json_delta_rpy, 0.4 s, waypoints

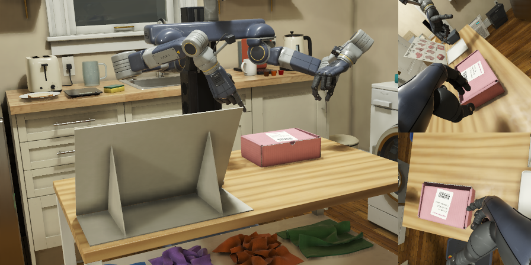R 507 -130 228, -49 68 -54, 73 -3 -69, 71, tips 15 -12 123, 16 105 124, 6 43 77, -10 40 66, -21 39 59. L 536 193 192, -1 -17 -99, 3 98 -17, 23, tips 15 -28 125, 23 -66 125, 6 -66 125, -10 -40 66, -21 -39 60. Base. Camera 1950 -869 494, -90 37 -23, 39 92 -5

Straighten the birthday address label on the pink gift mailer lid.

{"right": {"position": {"x": 0.9, "y": 1.2, "z": -1.7}, "rotation": {"roll": 0.0, "pitch": -0.7, "yaw": 1.0}, "grip": 0.63, "thumb": {"thumb_x": 1.0, "thumb_y": 11.7, "thumb_z": 1.9}, "index": {"index_x": -0.6, "index_y": -10.8, "index_z": 1.9}, "middle": {"middle_x": 0.6, "middle_y": 0.6, "middle_z": -3.5}, "ring": {"ring_x": -0.1, "ring_y": 0.5, "ring_z": 0.4}, "little": {"little_x": 0.2, "little_y": 0.0, "little_z": 0.1}}, "left": {"position": {"x": 0.4, "y": -0.9, "z": -0.5}, "rotation": {"roll": -0.7, "pitch": 0.0, "yaw": 0.0}, "grip": 0.30, "thumb": {"thumb_x": 0.0, "thumb_y": 5.0, "thumb_z": 0.0}, "index": {"index_x": 0.0, "index_y": -5.0, "index_z": 0.0}, "middle": {"middle_x": 0.0, "middle_y": -5.0, "middle_z": 0.0}, "ring": {"ring_x": -0.1, "ring_y": 0.0, "ring_z": 0.1}, "little": {"little_x": 0.4, "little_y": 0.0, "little_z": 0.3}}}
